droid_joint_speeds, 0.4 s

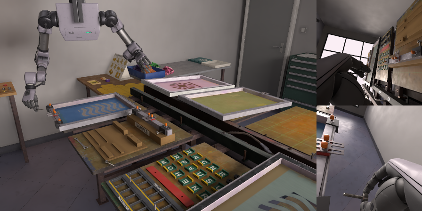R joints -29 16 113 8 -49 26, 313 -333 39, -2 17 -99, 97 -25 -6, 4, tips 15 34 124, 22 61 125, 5 45 63, -12 43 55, -28 40 51. L joints -24 35 132 -10 -51 4, 427 413 282, 42 53 -74, -90 36 -26, 96, tips 15 12 123, 26 -105 124, 5 -106 125, -16 -106 122, -40 -102 103. Torso joints 707. Base. Camera 2010 85 668, -90 23 -36, 25 97 0

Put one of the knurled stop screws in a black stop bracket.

[-0.08, 0.14, -0.10, 0.44, 0.22, -0.49, 1.00, 0.000, 0.000, 0.000, 0.000, 0.000, 0.000, 0.000, 0.000, 0.000, 0.000, 0.000, 0.000, 0.000, 0.000, 0.000, 0.00, -0.01, 0.00, 0.00, 0.00, -0.01, 0.00, 0.000, 0.000, 0.000, 0.000, 0.000, 0.000, 0.000, 0.000, 0.000, 0.000, 0.000, 0.000, 0.000, 0.000, 0.000, 0.000, 0.000, 0.000, 0.000]
